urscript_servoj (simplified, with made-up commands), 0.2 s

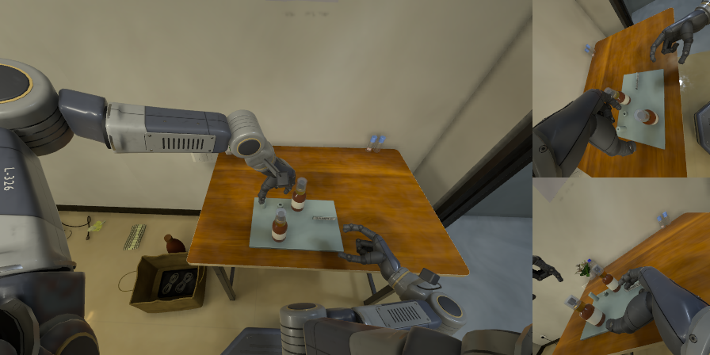R joints -55 30 134 102 53 -109 -24, 386 -216 129, 34 90 -26, 93 -36 0, 70, tips 15 4 125, 24 89 125, 6 89 125, -10 41 66, -21 39 60. L joints 20 109 -107 93 99 -48 17, 464 -9 235, -9 18 -98, -57 80 19, 46, tips 15 -5 125, 15 -89 126, 6 -44 74, -10 -40 66, -21 -39 60. Torso joints 552. Base. Camera 112 2 692, 67 2 -74, 3 -100 0
right: servoj([-0.9550, 0.5249, 2.3461, 1.7798, 0.9200, -1.8938, -0.4107])
right: rq_move(69)
right: set_thumb([0.015, 0.004, 0.125])
right: set_index([0.024, 0.089, 0.125])
right: set_middle([0.006, 0.089, 0.125])
right: set_ring([-0.010, 0.041, 0.066])
right: set_little([-0.021, 0.039, 0.060])
left: servoj([0.3499, 1.9048, -1.8659, 1.6318, 1.7360, -0.8429, 0.2966])
left: rq_move(132)
left: set_thumb([0.015, -0.005, 0.125])
left: set_index([0.015, -0.089, 0.126])
left: set_middle([0.006, -0.044, 0.074])
left: set_ring([-0.010, -0.040, 0.066])
left: set_little([-0.021, -0.039, 0.060])
set_torso([0.552])
set_base([0.000, 0.000, 0.0000])

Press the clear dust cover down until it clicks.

right: servoj([-0.9541, 0.5237, 2.3447, 1.7779, 0.9198, -1.8927, -0.4109])
right: set_thumb([0.015, 0.005, 0.125])
right: set_ring([-0.010, 0.041, 0.065])
right: set_little([-0.021, 0.039, 0.059])
left: servoj([0.4194, 1.9157, -1.8322, 1.6711, 1.7541, -0.8611, 0.2626])
left: rq_move(131)
left: set_thumb([0.015, -0.004, 0.124])
